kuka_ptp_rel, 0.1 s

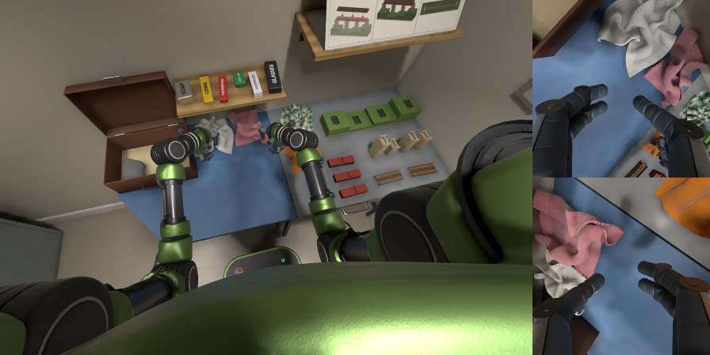R joints 1 -3 103 42 -49 130, 579 -143 100, 36 20 -91, -74 -54 -41, 40, tips 0 -29 146, 12 28 147, -12 28 147. L joints -7 2 109 37 -62 133, 571 81 154, 30 -19 -94, 60 -72 34, 30, tips 0 23 146, 12 -24 146, -12 -24 147. Torso joints 686. Base. Camera 91 -14 869, 40 -10 -91, -24 -97 0

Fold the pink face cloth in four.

R: PTP_REL {A1 -0.11, A2 0.27, A3 -1.14, A4 1.01, A5 1.75, A6 -0.87}
R: GRIP(41.8)
R: SET_thumb({thumb_x 0.0, thumb_y -1.3, thumb_z 0.0})
L: PTP_REL {A1 -0.77, A2 0.77, A3 -1.98, A4 0.36, A5 1.70, A6 0.10}
L: GRIP(31.5)
